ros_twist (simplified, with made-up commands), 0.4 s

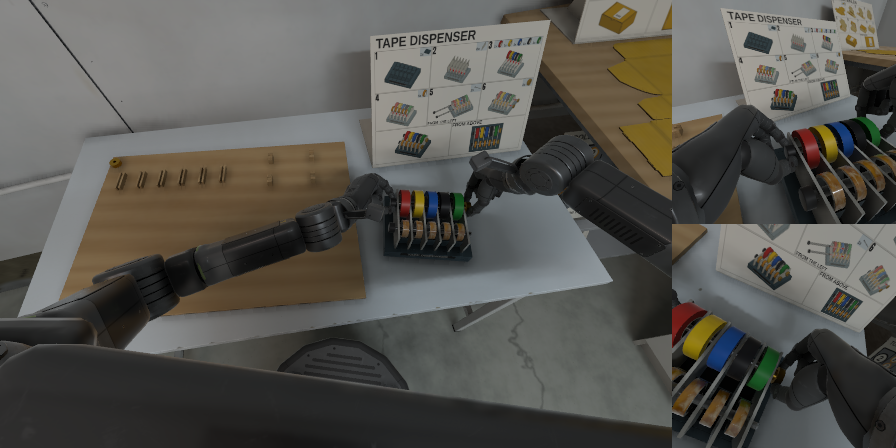R 481 -239 64, -21 12 -97, 98 5 -20, 10, tips 15 28 124, 15 63 125, 7 44 68, -10 40 61, -21 40 54. L 469 -64 64, 22 -66 -72, -97 -4 -26, 6, tips 17 -32 124, 15 -63 126, 6 -44 68, -10 -41 60, -21 -40 55. Base. Head 7 58. Camera 78 8 621, 50 7 -87, 12 -99 -1

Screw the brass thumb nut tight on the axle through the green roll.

right_twist: {linear: {x: -0.001, y: 0.001, z: 0.000}, angular: {x: 0.00, y: 0.12, z: 0.00}}
right_gripper: {position: 0.000}
right_thumb: {thumb_x: 0.000, thumb_y: 0.000, thumb_z: 0.000}
right_index: {index_x: 0.000, index_y: 0.000, index_z: 0.000}
right_middle: {middle_x: 0.000, middle_y: 0.000, middle_z: -0.007}
right_ring: {ring_x: 0.000, ring_y: 0.002, ring_z: -0.004}
right_little: {little_x: -0.001, little_y: 0.002, little_z: -0.005}
left_twist: {linear: {x: -0.001, y: 0.002, z: 0.002}, angular: {x: 0.02, y: -0.14, z: -0.01}}
left_gripper: {position: 0.000}
left_thumb: {thumb_x: -0.002, thumb_y: 0.002, thumb_z: 0.000}
left_index: {index_x: 0.000, index_y: 0.000, index_z: 0.000}
left_middle: {middle_x: 0.000, middle_y: 0.000, middle_z: -0.008}
left_ring: {ring_x: 0.000, ring_y: -0.003, ring_z: -0.004}
left_little: {little_x: -0.002, little_y: 0.000, little_z: -0.008}
cmd_vel: {linear: {x: 0.000, y: 0.000}, angular: {z: 0.000}}
head: {pan: 0.00, tilt: 0.00}
